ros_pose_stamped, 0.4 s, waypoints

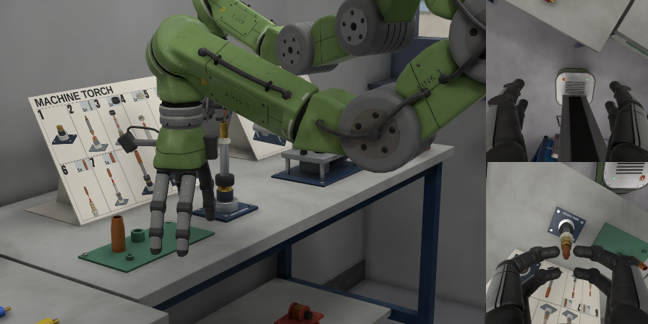R 489 -541 1008, 0 0 -100, -2 100 0, 17, tips 18 -17 130, 18 17 131, -18 17 131, -18 -17 131. L 375 100 987, 0 0 -100, 0 -100 0, 126, tips 18 74 147, 18 -74 147, -18 -74 147, -18 74 147. Base. Camera 64 1147 1363, 20 -95 -25, -98 -21 -1
right_pose: {position: {x: 0.4889, y: -0.5414, z: 1.0082}, orientation: {x: 0.010, y: -1.000, z: -0.002, w: 0.000}}
right_gripper: {position: 0.0172}
right_thumb: {thumb_x: 0.0185, thumb_y: -0.0167, thumb_z: 0.1304}
right_index: {index_x: 0.0184, index_y: 0.0165, index_z: 0.1308}
right_middle: {middle_x: -0.0184, middle_y: 0.0169, middle_z: 0.1306}
right_ring: {ring_x: -0.0184, ring_y: -0.0172, ring_z: 0.1309}
left_pose: {position: {x: 0.3753, y: 0.1001, z: 0.9873}, orientation: {x: -1.000, y: 0.000, z: 0.001, w: 0.000}}
left_gripper: {position: 0.1261}
left_thumb: {thumb_x: 0.0184, thumb_y: 0.0740, thumb_z: 0.1466}
left_index: {index_x: 0.0184, index_y: -0.0741, index_z: 0.1465}
left_middle: {middle_x: -0.0184, middle_y: -0.0741, middle_z: 0.1465}
left_ring: {ring_x: -0.0184, ring_y: 0.0741, ring_z: 0.1465}
base: {forward: 0.0000, left: 0.0000, turn_left: 0.000}

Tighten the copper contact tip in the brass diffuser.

right_pose: {position: {x: 0.4819, y: -0.5274, z: 1.0077}, orientation: {x: 0.446, y: -0.895, z: -0.002, w: 0.000}}
right_gripper: {position: 0.0171}
right_thumb: {thumb_x: 0.0185, thumb_y: -0.0166, thumb_z: 0.1304}
right_index: {index_x: 0.0184, index_y: 0.0164, index_z: 0.1309}
right_middle: {middle_x: -0.0184, middle_y: 0.0169, middle_z: 0.1305}
right_ring: {ring_x: -0.0184, ring_y: -0.0173, ring_z: 0.1309}
left_pose: {position: {x: 0.3754, y: 0.1001, z: 0.9873}, orientation: {x: -1.000, y: 0.000, z: 0.001, w: 0.000}}
